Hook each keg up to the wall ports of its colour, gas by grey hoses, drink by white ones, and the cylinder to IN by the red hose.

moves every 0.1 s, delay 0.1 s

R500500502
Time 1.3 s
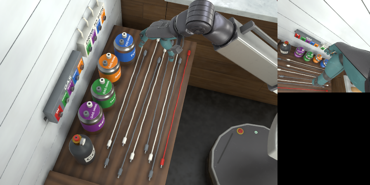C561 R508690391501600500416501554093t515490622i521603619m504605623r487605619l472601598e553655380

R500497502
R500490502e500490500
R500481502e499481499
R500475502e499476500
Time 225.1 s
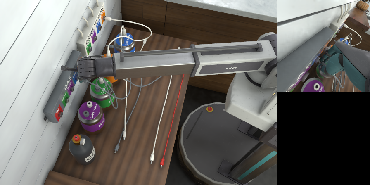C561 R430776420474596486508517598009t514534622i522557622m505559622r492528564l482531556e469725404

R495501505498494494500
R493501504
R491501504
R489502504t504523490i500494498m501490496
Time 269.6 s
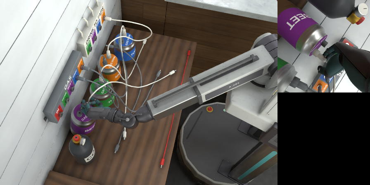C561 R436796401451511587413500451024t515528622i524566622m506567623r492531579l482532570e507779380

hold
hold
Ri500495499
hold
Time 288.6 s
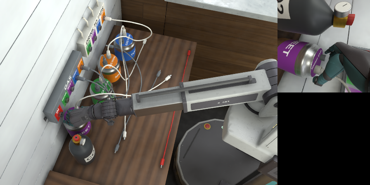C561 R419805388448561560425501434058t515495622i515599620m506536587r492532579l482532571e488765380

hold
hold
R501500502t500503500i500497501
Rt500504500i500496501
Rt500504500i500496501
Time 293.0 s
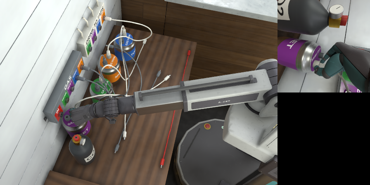C561 R421801388449562560424501434004t526522621i518549618m507532570r492529564l483531556e490762380

Rt495539482
hold
hold
hold
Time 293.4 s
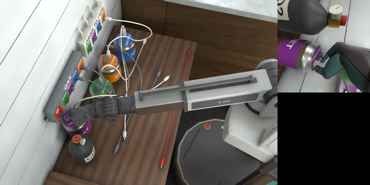C561 R421801388449562560424501435003t525524621i518550618m507532570r492529564l483531556e490762380

hold
Ri503483491
hold
hold
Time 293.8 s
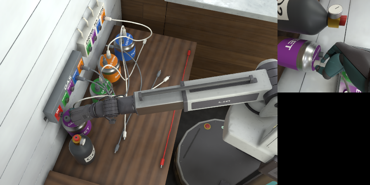C561 R421801388449562560424501434002t524524621i518551618m507532570r492529564l483531556e490762380

Rt497535484i503485493
Rt497530487i502490495m500500501l501500501
Rt496525491i501495498m500500502l501500502
Rt496519494i500501501m500500503r500500501l501500503
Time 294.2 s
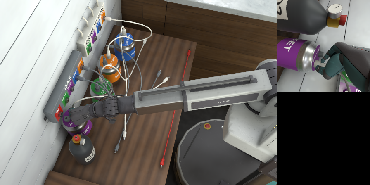C561 R421800388448561560425500434003t522525621i519551618m507532571r492529564l483531556e490762380

Rt495513496i498506502m500501504r500500502l501500504
Rt496507498i499511503m500501505r500501503l501500505
Rt496502500i498516504m500501505r499501504l500501506
Rt496502500m500501505r499501504l500501506
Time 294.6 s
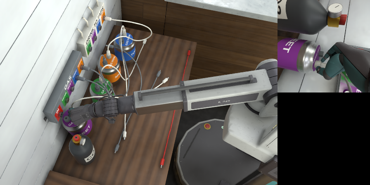C561 R420801388448561560425500434011t518522621i517562621m507533576r492530569l483531561e490762380

Rt497505499i499506501m499501504
Rm499501503r500500501l500500503
Rm500500502r500500501l500500503
Rm500500502
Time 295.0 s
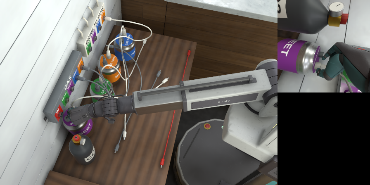C561 R420801388448561560425500434017t516519622i516567622m506534580r492530573l482531565e490762380

Rt499506499i500502500
R499503501t499496501i499513500m500501502r500500501l500501502
R499505501t499482501i499526499m500501503r500501503l500501502
Rt500478500i500533498m500501503l500501504
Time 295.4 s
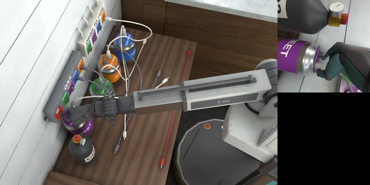C561 R420801388448561560425500434025t515513623i515570622m507535583r492531575l482531567e490763380

Rt500481499i501534496m500501503r500501503
Ri502534494m500501503
Ri502530491l500501502
Ri502528491
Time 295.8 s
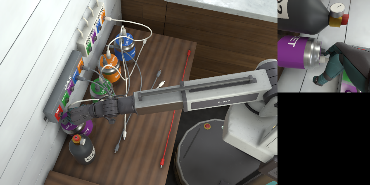C561 R420802388448561560425500434052t515495622i516588622m507536586r491532579l482532570e490763380

Ri501529490r500499499
Ri501529488r500498498
Ri501529488
Ri501528488m499500500
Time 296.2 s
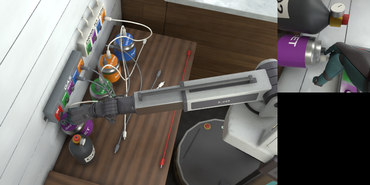C561 R420801388448561560425501434056t515495622i516595621m506536587r491532579l482533571e490763380

Ri500526488r500498498
Rr500499498
Ri500522490r500500499
Ri500519492
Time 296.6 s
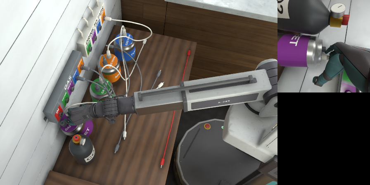C561 R420802388448561560425500434059t515495622i516600618m505537587r491531578l481533570e490763380

R497502501i500515495r500501500
Ri500510497
Ri500490505m501499500
Ri500487506m501500501
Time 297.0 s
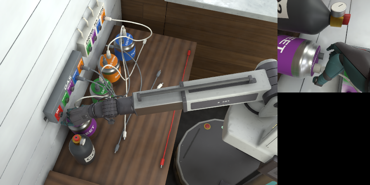C561 R420802388448561560425500434066t517492622i516611615m506536587r491532578l481533571e490763380

Ri500490505
hold
Rt502504501
Rt503505501
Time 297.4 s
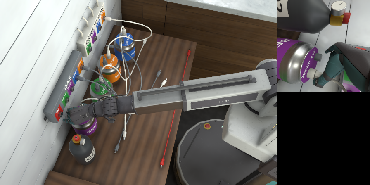C561 R420802389448561560425500434063t512491621i516601619m507536587r491532578l481533571e489763381

Rt504505501i500499500
Rt505506501
Rt506506501
Rt506507501
